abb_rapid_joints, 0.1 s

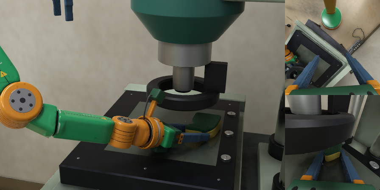R joints 15 34 -12 58 -54 17 -93, 539 -313 14, 94 15 -30, 15 -99 -1, 45. L joints 125 3 -93 75 124 -98 73, 329 -12 270, 0 0 -100, 0 100 0, 80. Torso joints 808. Camera 24 -950 425, 46 81 -36, 87 -50 1
T_ROB_R: MoveAbsJ [15.3,34.4,-12.4,57.9,-53.8,16.9,-92.8], vmax, fine, tool0;
T_ROB_R: g_MoveTo 44.8;
T_ROB_L: MoveAbsJ [125.2,3.5,-93.4,74.6,124.3,-98.1,72.6], vmax, fine, tool0;
T_ROB_L: g_MoveTo 80.0;
Set_torso [808.3];

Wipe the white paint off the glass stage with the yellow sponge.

T_ROB_R: MoveAbsJ [13.8,34.8,-14.1,61.2,-54.2,14.3,-90.8], vmax, fine, tool0;
T_ROB_R: g_MoveTo 42.3;
T_ROB_L: MoveAbsJ [125.2,3.4,-93.4,74.5,124.3,-98.1,72.6], vmax, fine, tool0;
